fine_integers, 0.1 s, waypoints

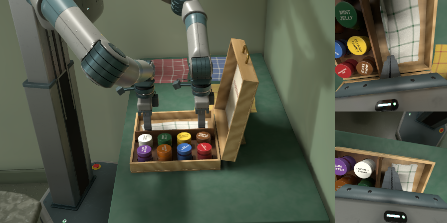R 377 -235 827, 0 0 -100, -23 97 0, 2. L 567 -192 826, 0 0 -100, -22 97 0, 2. Base. Camera 811 -1515 1751, -23 82 -52, 97 24 -5
37739,-23535,82725,3596,-31206,26,216,56703,-19171,82649,-3550,31203,-74,189,0,0,0

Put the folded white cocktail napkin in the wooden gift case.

37739,-23535,82725,3505,-31207,-67,916,56750,-19366,82649,-3534,31266,41,1189,-8,-36,3
